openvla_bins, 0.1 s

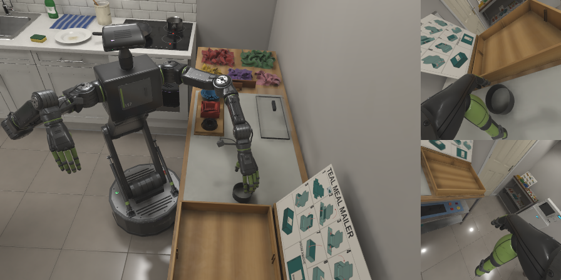R -501 63 1108, -5 72 69, 53 60 -60, 96, tips 15 -12 123, 21 106 124, 4 106 125, -13 107 122, -28 104 102. L 140 179 1351, -6 72 69, -30 -67 68, 96, tips 16 16 121, 21 -106 124, 4 -111 123, -13 -111 119, -28 -108 99. Base. Camera 1140, 5 -72 -69

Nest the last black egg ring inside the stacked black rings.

128 128 128 128 128 128 255 128 128 128 128 128 128 128 128 128 128 128 128 128 128 128 130 133 126 128 127 127 255 128 128 128 128 128 128 128 128 128 128 128 128 128 128 128 128 128 128
